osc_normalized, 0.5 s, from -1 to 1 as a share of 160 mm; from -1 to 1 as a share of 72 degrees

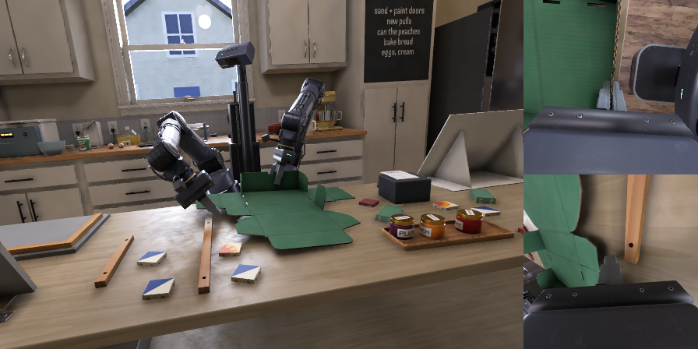R 616 -205 852, -1 58 -82, 0 -82 -58, 0. L 431 33 878, 4 -32 -95, -100 -1 -4, 3. Base. Camera 1424 -220 1142, -96 19 -22, 21 98 -6

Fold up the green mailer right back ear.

[-0.001, 0.198, -0.053, 0.000, 0.000, 0.000, 1.00, -0.003, -0.004, -0.042, 0.021, 0.005, -0.001, 0.99, 0.000, 0.000, 0.000]
